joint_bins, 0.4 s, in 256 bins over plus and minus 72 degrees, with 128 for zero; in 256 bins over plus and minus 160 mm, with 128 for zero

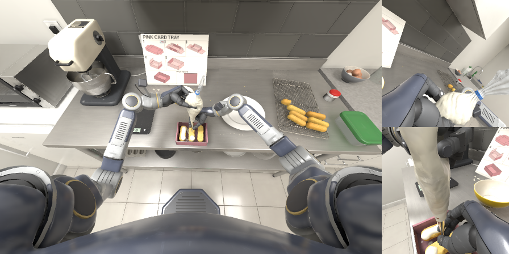R joints 42 47 -77 81 90 -64 -8, 452 -11 87, -46 45 -76, 71 71 0, 2, tips 15 38 125, 24 55 125, 6 55 125, -10 40 65, -21 39 59. L joints 37 28 -49 95 92 -63 22, 462 -20 256, -36 -91 -19, -93 38 -4, 7, tips 14 -24 125, 23 -45 124, 6 -47 126, -10 -42 60, -21 -41 55. Torso joints 694. Base. Head 0 58. Camera 105 0 640, 53 0 -85, 0 -100 0

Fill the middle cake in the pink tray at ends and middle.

127 125 127 124 127 129 124 2 128 128 128 128 128 128 128 128 128 128 128 128 128 128 128 128 125 128 125 128 128 122 0 128 128 128 128 128 128 128 128 128 128 128 128 128 128 128 128 128 128 128 128 128
